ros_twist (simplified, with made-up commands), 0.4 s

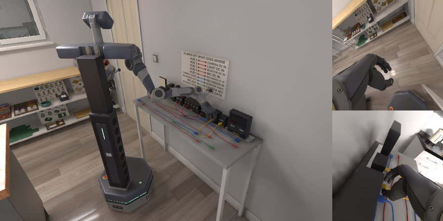R 67 -786 67, 12 -17 -98, -75 -67 2, 23, tips 15 28 125, 24 66 126, 7 66 126, -10 41 64, -22 39 59. L 426 188 109, -4 -22 -98, -46 -86 21, 23, tips 15 -28 124, 23 -66 125, 6 -66 125, -10 -40 66, -21 -39 60. Base. Camera -1171 -741 835, 84 21 -49, 21 -98 -5

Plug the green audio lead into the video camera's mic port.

right_twist: {linear: {x: -0.068, y: 0.085, z: 0.052}, angular: {x: 0.02, y: 0.00, z: 0.16}}
right_gripper: {position: 0.023}
right_thumb: {thumb_x: 0.000, thumb_y: 0.000, thumb_z: 0.000}
right_index: {index_x: 0.000, index_y: 0.000, index_z: 0.000}
right_middle: {middle_x: 0.000, middle_y: 0.000, middle_z: 0.000}
right_ring: {ring_x: 0.000, ring_y: -0.003, ring_z: 0.001}
right_little: {little_x: 0.000, little_y: 0.000, little_z: 0.000}
left_twist: {linear: {x: 0.000, y: 0.000, z: 0.000}, angular: {x: 0.00, y: 0.00, z: 0.00}}
left_gripper: {position: 0.023}
left_thumb: {thumb_x: 0.000, thumb_y: 0.000, thumb_z: 0.000}
left_index: {index_x: 0.000, index_y: 0.000, index_z: 0.000}
left_middle: {middle_x: 0.000, middle_y: 0.000, middle_z: 0.000}
left_ring: {ring_x: 0.000, ring_y: 0.000, ring_z: 0.000}
left_little: {little_x: 0.000, little_y: 0.000, little_z: 0.000}
cmd_vel: {linear: {x: 0.000, y: 0.000}, angular: {z: 0.000}}
